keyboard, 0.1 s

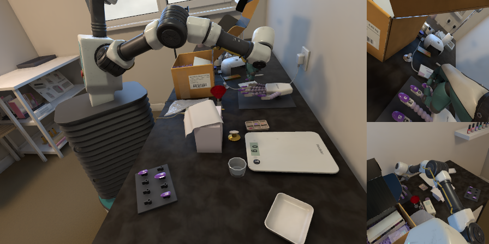R 244 368 829, 0 100 4, 9 -4 100, 1, tips 18 35 106, 19 56 108, 7 44 65, -10 42 58, -22 41 53. Base. Camera 1195, -9 55 83, 99 16 0

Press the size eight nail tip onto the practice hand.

> d4 f4 w6 e1 x1
